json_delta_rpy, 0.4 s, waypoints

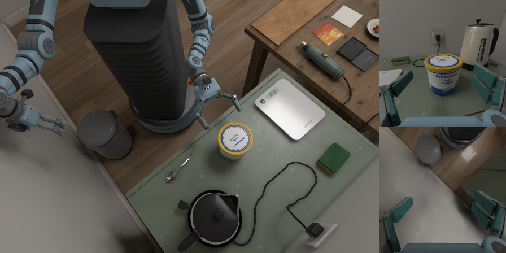R 553 -212 138, 0 0 -100, 0 100 0, 120. L 469 401 110, 83 54 -12, 54 -84 0, 120. Camera 796 378 874, -36 -11 -93, -9 99 -8

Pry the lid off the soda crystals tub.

{"right": {"position": {"x": -0.2, "y": 0.1, "z": -7.9}}, "left": {"position": {"x": 0.5, "y": 0.2, "z": -7.5}, "rotation": {"roll": 0.0, "pitch": -0.1, "yaw": 0.0}}}
